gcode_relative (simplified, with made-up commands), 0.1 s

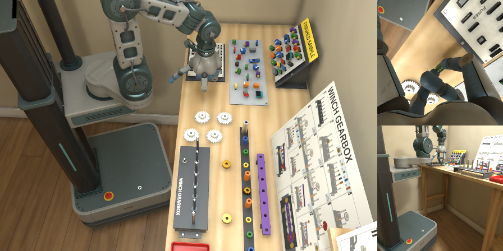R 407 -127 843, 0 0 -100, 93 -37 0, 81, tips 0 -123 138, 16 0 156, 0 -23 105, -15 0 156. Base. Camera 114 -912 1725, 17 57 -81, 96 -29 -1

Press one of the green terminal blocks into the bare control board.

G91 G1 X0.7 Y9.3 Z7.7 A0.0 B0.0 C0.0 S80.6
